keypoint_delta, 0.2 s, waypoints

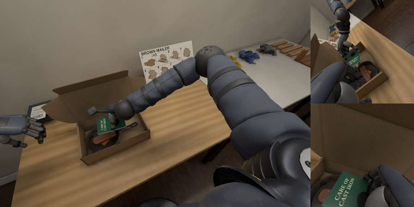R -211 530 362, -32 94 -11, -31 0 95, 60, tips 15 -5 124, 15 95 127, 6 45 63, -10 43 56, -22 42 51. L -431 435 208, 0 100 0, -92 0 -40, 33, tips 14 -23 124, 20 -71 125, 4 -71 125, -13 -72 122, -28 -74 109. Base. Head -26 48. Camera 1465, 0 74 67, 100 0 0

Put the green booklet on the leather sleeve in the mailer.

R456514488506500508502500475t500521502i500488501m500500500r500500500l500500500 L500499500496500499504500502t500500500m500500500l500500500 B500500500
